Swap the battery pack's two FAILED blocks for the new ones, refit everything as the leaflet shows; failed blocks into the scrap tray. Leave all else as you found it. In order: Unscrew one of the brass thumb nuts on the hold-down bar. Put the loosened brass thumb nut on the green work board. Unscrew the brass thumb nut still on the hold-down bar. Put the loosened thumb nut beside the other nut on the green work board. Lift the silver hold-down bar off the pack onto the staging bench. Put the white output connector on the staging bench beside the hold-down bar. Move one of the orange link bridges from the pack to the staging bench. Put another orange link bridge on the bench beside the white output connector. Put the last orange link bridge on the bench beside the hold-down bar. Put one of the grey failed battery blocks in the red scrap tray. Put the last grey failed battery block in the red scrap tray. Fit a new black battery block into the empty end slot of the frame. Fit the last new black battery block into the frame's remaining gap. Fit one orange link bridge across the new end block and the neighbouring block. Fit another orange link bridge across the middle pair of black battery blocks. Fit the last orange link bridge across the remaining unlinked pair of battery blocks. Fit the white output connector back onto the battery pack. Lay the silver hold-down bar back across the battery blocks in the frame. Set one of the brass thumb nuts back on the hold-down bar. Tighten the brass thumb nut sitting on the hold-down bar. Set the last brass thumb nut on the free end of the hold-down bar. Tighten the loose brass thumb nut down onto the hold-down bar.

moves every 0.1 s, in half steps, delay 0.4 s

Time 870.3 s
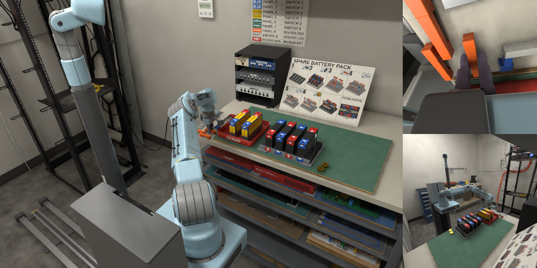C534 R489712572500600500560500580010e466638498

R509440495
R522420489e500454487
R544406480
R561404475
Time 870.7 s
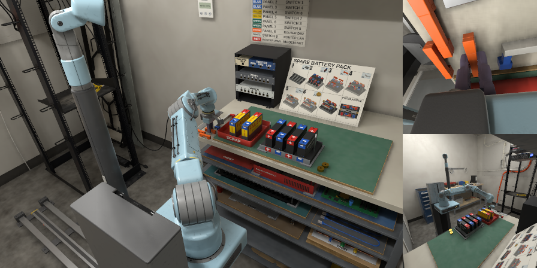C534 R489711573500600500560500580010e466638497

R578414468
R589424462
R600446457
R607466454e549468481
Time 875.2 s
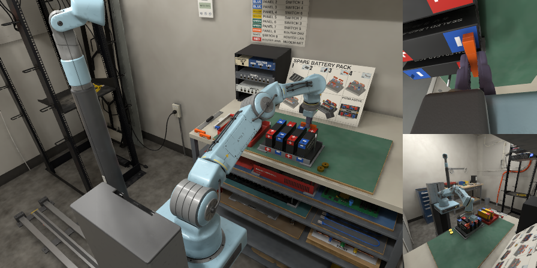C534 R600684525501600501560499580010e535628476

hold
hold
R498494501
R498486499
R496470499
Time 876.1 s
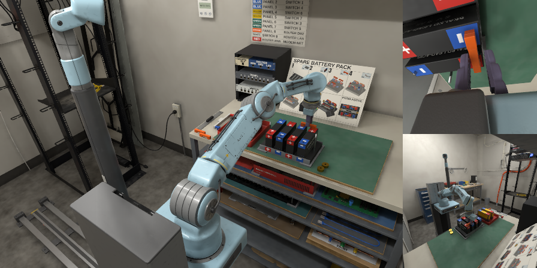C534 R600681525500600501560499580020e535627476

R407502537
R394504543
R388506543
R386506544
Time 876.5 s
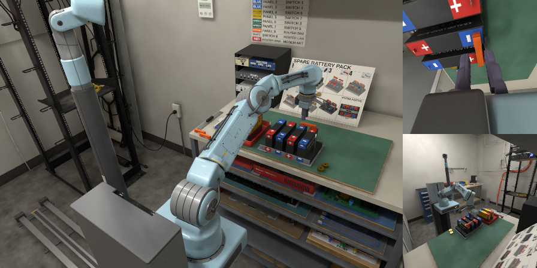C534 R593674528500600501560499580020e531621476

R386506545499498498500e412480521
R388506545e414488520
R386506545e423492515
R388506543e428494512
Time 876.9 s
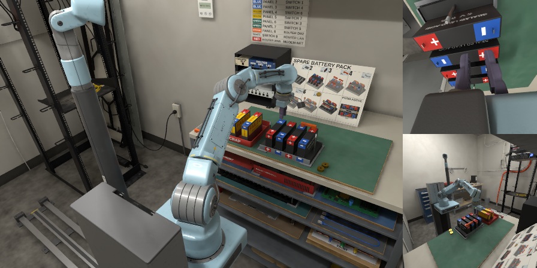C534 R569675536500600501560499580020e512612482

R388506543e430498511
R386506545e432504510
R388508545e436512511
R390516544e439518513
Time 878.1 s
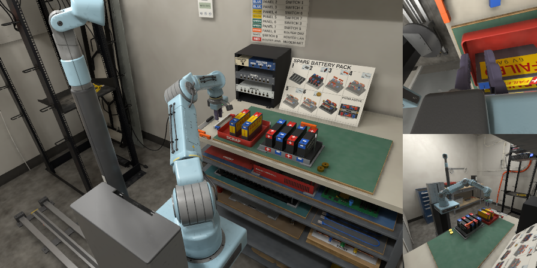C534 R497688564500600501560499580020e467616490

R457532517e486536509
R476516510500500500500
hold
hold
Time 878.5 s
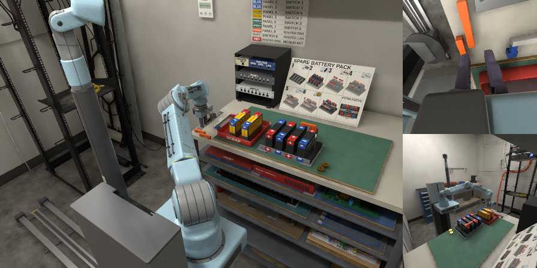C534 R478701571500600500560499580020e458629494

hold
hold
R502516499
R504530501
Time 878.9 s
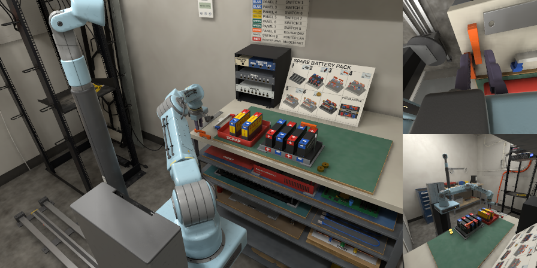C534 R473704572501600500560499580020e456634495

R505536503
R503530503
R501518502
hold
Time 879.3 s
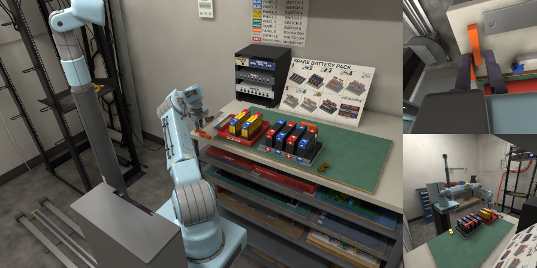C534 R474707572500600500560500580020e456635495

hold
R500500500500500500479
hold
hold
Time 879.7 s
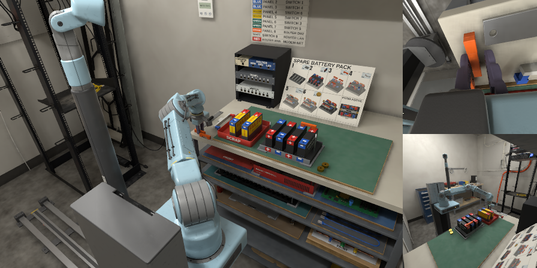C534 R474712573500600500560500580020e457639496

hold
hold
hold
hold
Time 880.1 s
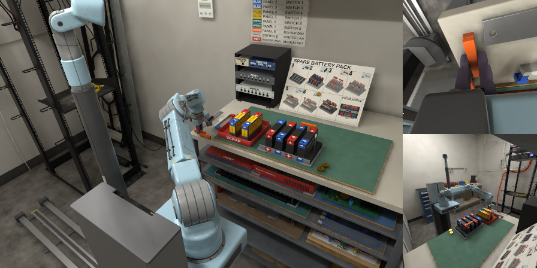C534 R474712573500600500560500580011e457639496

hold
R500486500
R502470499
R509454495
R519444486
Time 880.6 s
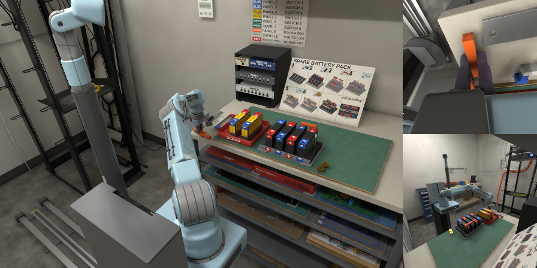C534 R474712573500600500560500580010e457639496

R542434472
R560430458e507426477
R573428450e513424473
R574424448e520426471
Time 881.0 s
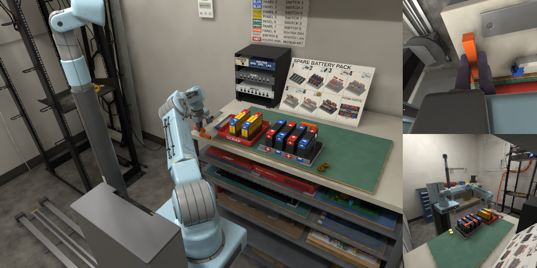C534 R475706573500600500560499580010e457635495

R571428451e527434471
R566438457e526444475
R550458466e519462481
R538478474
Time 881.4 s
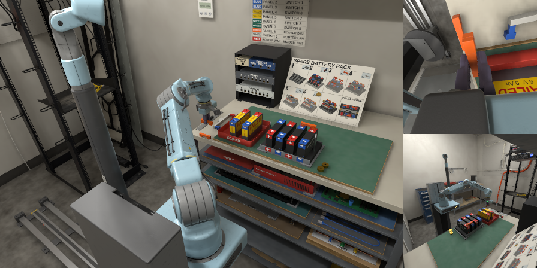C534 R487691565500600501560499580010e459619490

R544492472
R558498463
R576500447
R591500436e539472484
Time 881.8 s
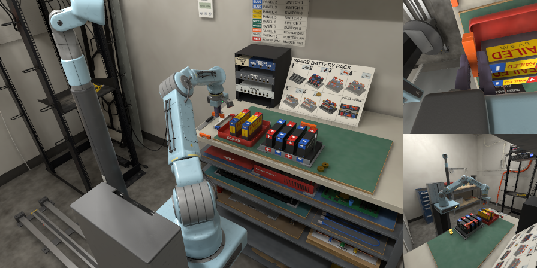C534 R501678555500600501560499580010e465607485

R600498431e545476484
R600500431e552480484
R602500431e556482485
R600498431e558484484
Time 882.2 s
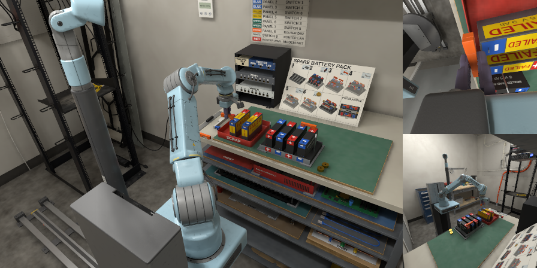C534 R513677547500600500560500580010e470602482

R600500431e562488483
R600502431e562494485
R593500436e560498486
R586500440500502500500e558500484
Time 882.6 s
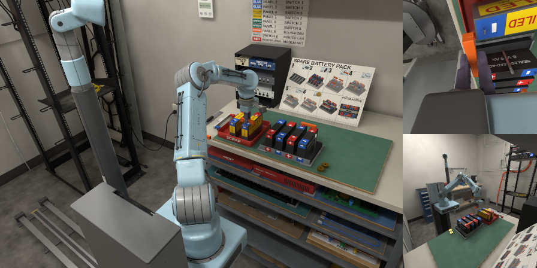C534 R533677534500600500560500580010e481597479

R571504451e548502487
R554506465e537504493
R540508473
R528508481
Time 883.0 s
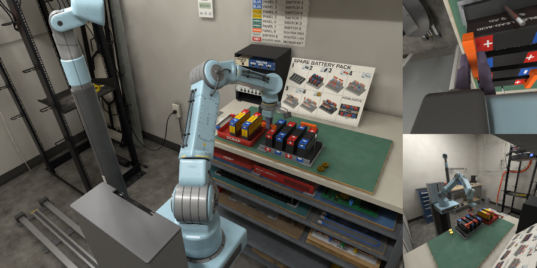C534 R557677518500600500560500580010e495595475

R515506489
hold
hold
hold
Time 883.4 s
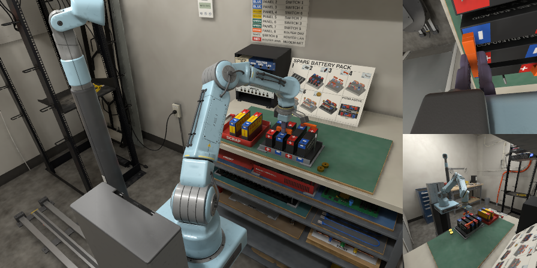C534 R570678509500600500560500580010e504596473

R496510501
R494520502499498502500
R497522503
R500516500
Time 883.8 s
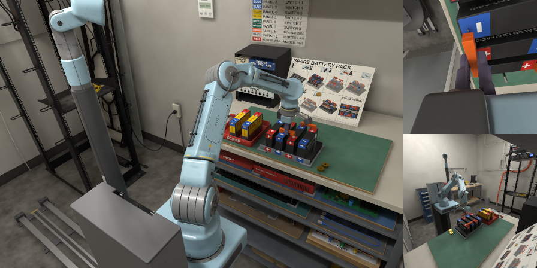C534 R572679508500600500560499580010e505596473

R500508500
hold
hold
hold
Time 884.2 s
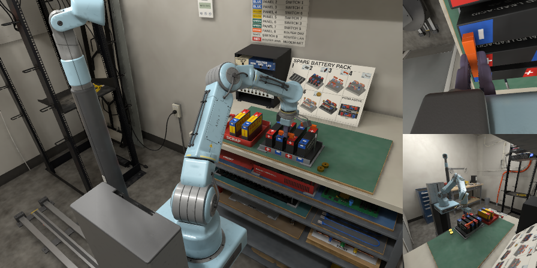C534 R571683508499600500560501580010e506598474

R500510500
R500520500
R500526500
R500532500
R498524501
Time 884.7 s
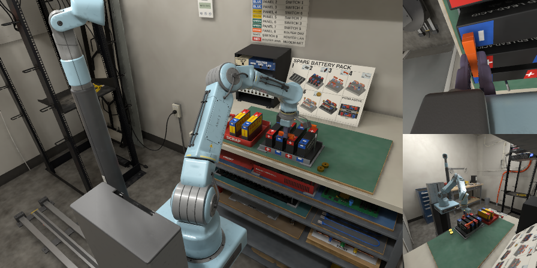C534 R571684508499600500560501580010e506598474

R498514501
R498504501e497506505
R500494500
R500492500
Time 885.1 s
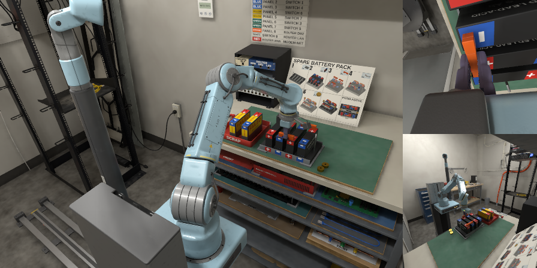C534 R571685508500600501560499580010e507599474

hold
hold
R500492500500500500510
hold
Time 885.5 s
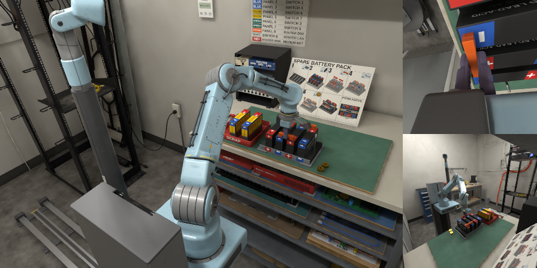C534 R571685508500600500560500580010e506599475

hold
R501498502
R500496500
R498486499
R496470499
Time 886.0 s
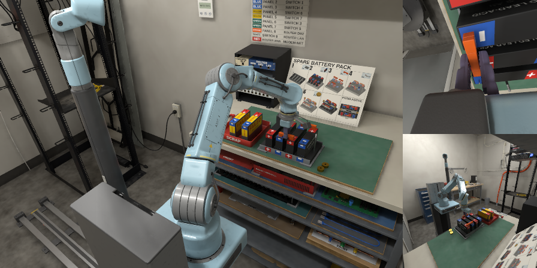C534 R571684508500600500560500580018e506598474

R492454502
R481458512
R460476525
R433496541e452496513
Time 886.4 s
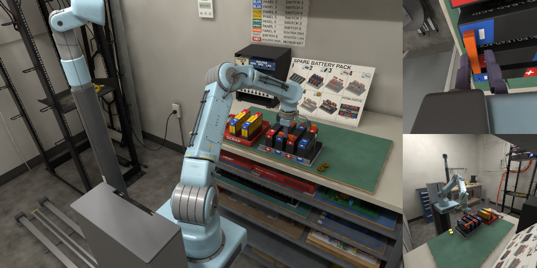C534 R571682508500600500560500580020e505597474

R411504552e436500518
R399506560500502500500e433502519
R396506563e434502516
R396508563e434506516
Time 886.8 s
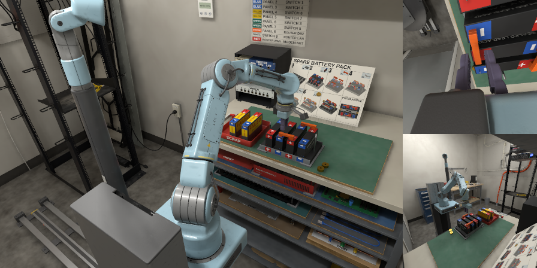C534 R566674511500600500560500580020e501594472

R394508564e436512516
R394506564e438514515
R396506563e441518514
R398508563e444522515
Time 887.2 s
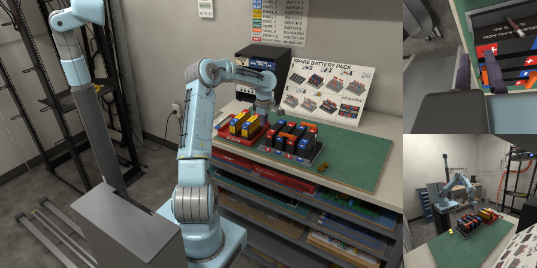C534 R546675523500600500560500580020e487594475

R396514563e445528517
R397524561e450534520
R401538560e453544523
R408552555e456552526
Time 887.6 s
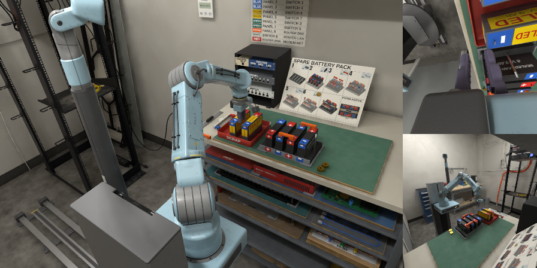C534 R523677536500600500560500580020e474597478

R415566551
R426574546502500499500
R440578537
R458568526
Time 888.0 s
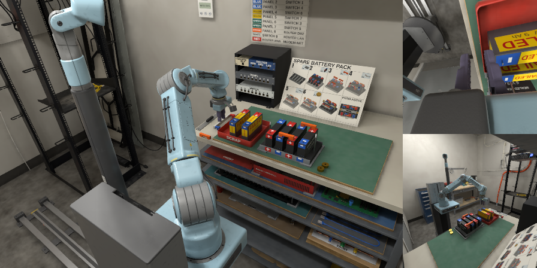C534 R500682550500600500560500580020e462605483

R477548513
R491528505
hold
R500502500
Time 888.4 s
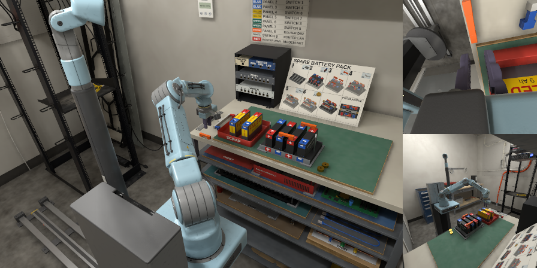C534 R484697559500600500560500580020e455618489

hold
hold
R502514501
R502530501e496522507
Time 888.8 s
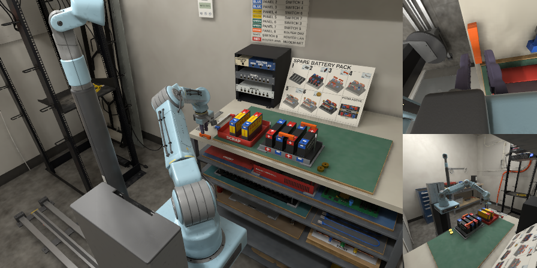C534 R480704561500600500560500580020e454622490

R503536503
R503532503500498500500
R502518501
R501506502
R498500501
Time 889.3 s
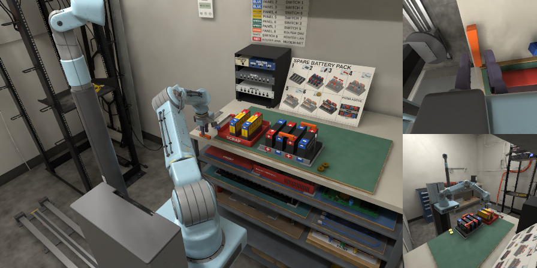C534 R481707561500600500561500580020e454625491

R500502500500500500479
hold
hold
hold
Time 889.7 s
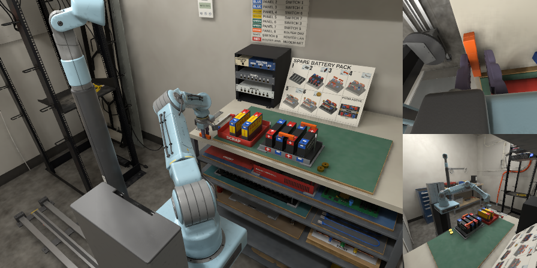C534 R481712562500600500560500580020e454628492

hold
hold
hold
hold
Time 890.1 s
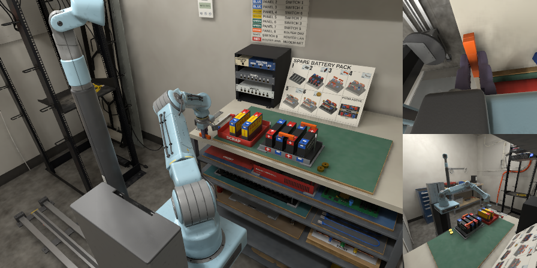C534 R481712562500600500560500580011e454628492

R500484500
R502466499
R511436496
R525414494
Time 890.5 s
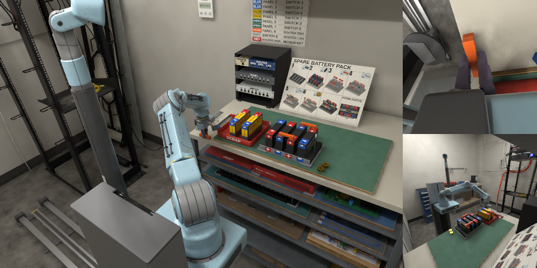C534 R481712562500600500560500580010e454628492

R549404489e524450482
R571406485
R588416479
R600428478
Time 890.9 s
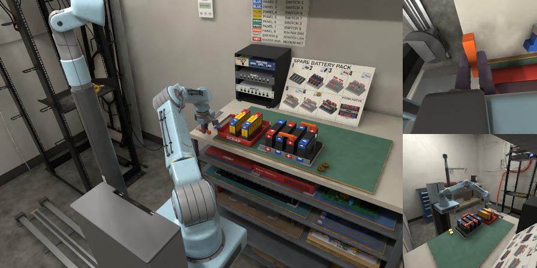C534 R483702562500600501560500580010e455623491

R606450476
R613468474e564488497
R620482474e567500500
R621490473e574506502
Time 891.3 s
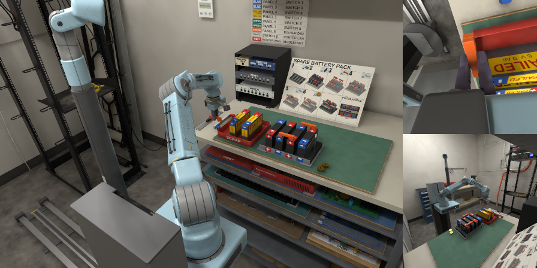C534 R499682558500600501560500580010e463612487

R623496472
R619496472
R613496474
R606496476500502500500
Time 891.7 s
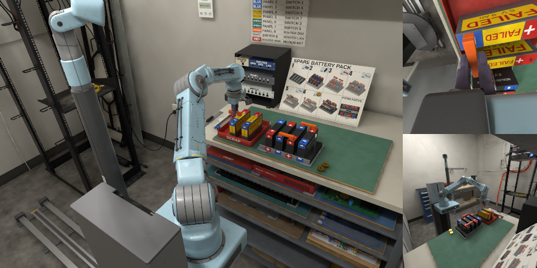C534 R524676553500600500560500580010e477608486

R602504477
R602510477e574538496
R601516475
R594518477
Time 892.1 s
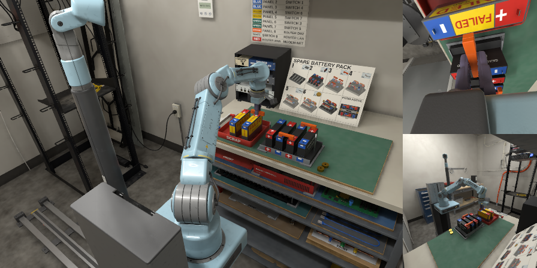C534 R550675547500600500560500580010e495611486

R571516485
R545510490
R518504497
hold
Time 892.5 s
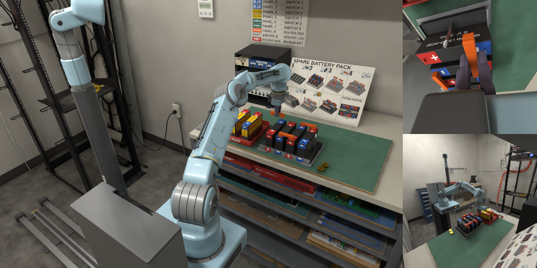C534 R569677543500600500560500580010e512619485

hold
hold
R500510500
R501520502
